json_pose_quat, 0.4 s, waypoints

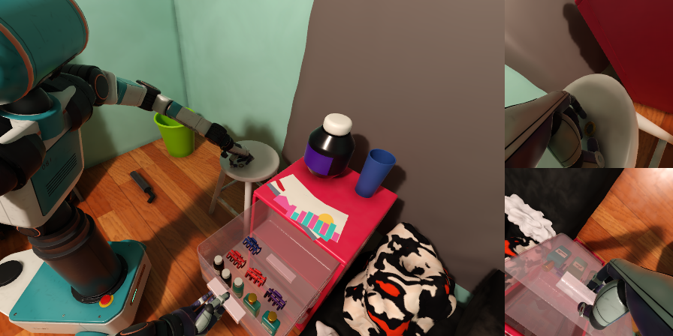R 511 -183 245, 71 71 1, 1 0 -100, 9, tips 15 33 122, 20 59 122, 4 54 123, -13 57 120, -27 62 108. L 526 434 146, 1 1 -100, -93 -37 -1, 18, tips 16 -22 104, 17 -74 105, 6 -37 87, -8 -31 78, -18 -32 70. Camera 549 -411 904, 3 74 -67, 100 1 5
{"right": {"position": [0.511, -0.183, 0.245], "rotation": [0.655, -0.651, 0.266, -0.275], "gripper": 0.009, "thumb": [0.015, 0.033, 0.122], "index": [0.020, 0.059, 0.122], "middle": [0.004, 0.054, 0.123], "ring": [-0.013, 0.057, 0.120], "little": [-0.027, 0.062, 0.108]}, "left": {"position": [0.526, 0.434, 0.146], "rotation": [0.006, -0.827, 0.562, -0.003], "gripper": 0.018, "thumb": [0.016, -0.022, 0.104], "index": [0.017, -0.074, 0.105], "middle": [0.006, -0.037, 0.087], "ring": [-0.008, -0.031, 0.078], "little": [-0.018, -0.032, 0.070]}}

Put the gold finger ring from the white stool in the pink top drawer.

{"right": {"position": [0.511, -0.181, 0.246], "rotation": [0.654, -0.653, 0.269, -0.270], "gripper": 0.000, "thumb": [0.016, 0.054, 0.114], "index": [0.021, 0.053, 0.120], "middle": [0.005, 0.046, 0.119], "ring": [-0.012, 0.053, 0.119], "little": [-0.027, 0.057, 0.107]}, "left": {"position": [0.525, 0.434, 0.141], "rotation": [0.006, -0.827, 0.562, -0.002], "gripper": 0.012, "thumb": [0.017, -0.027, 0.104], "index": [0.017, -0.070, 0.106], "little": [-0.017, -0.032, 0.070]}}
